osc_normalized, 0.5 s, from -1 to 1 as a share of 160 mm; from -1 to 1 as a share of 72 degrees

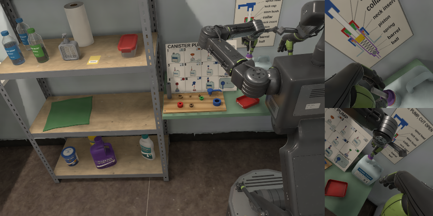R 281 2 1078, 0 0 -100, 100 0 0, 96, tips 15 -12 123, 21 106 124, 4 106 125, -13 107 122, -28 104 102. L 569 64 959, 6 0 -100, -100 8 -6, 19, tips 15 -29 124, 25 -64 126, 6 -64 125, -10 -42 57, -22 -41 52. Base. Camera -793 560 1742, 76 3 -65, -4 -100 -9

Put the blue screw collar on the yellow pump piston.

[0.000, 0.000, 0.000, 0.000, 0.000, 0.000, -1.00, 0.000, 0.000, 0.000, 0.000, 0.000, 0.000, 0.000, 0.000, 0.000, 0.000, 0.000, 0.000, 0.000, 0.000, 0.000, -0.004, 0.000, 0.179, 0.000, 0.000, 0.000, -0.28, 0.000, 0.109, 0.000, 0.002, -0.112, 0.002, 0.001, -0.112, 0.000, 0.001, 0.001, 0.027, 0.005, 0.014, 0.040, 0.000, 0.000, 0.000]
